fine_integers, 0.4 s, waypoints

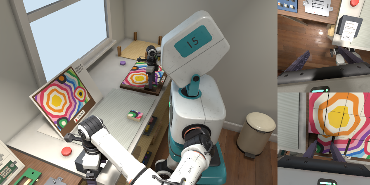R 236 -498 889, -6 2 -100, -26 -97 0, 55. L 419 340 1052, 0 0 -100, 0 -100 0, 128. Base. Camera 244 796 1805, 5 -79 -61, -100 -7 1
23598,-49804,88895,-31017,4058,999,5523,41904,34034,105242,31414,14,9,12800,0,0,0

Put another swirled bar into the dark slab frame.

23526,-50214,88777,-31029,4059,1000,7023,41909,34030,105218,31415,16,8,12800,0,-3,2
